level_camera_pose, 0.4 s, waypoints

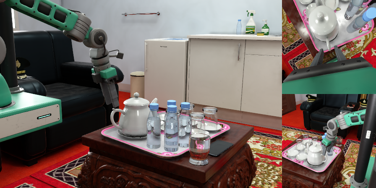R -114 295 1171, 21 96 15, 59 0 -81, 42. Camera 455, 0 22 98, 100 0 0
R471574543521596515559500419042

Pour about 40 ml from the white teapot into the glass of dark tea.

R472577543
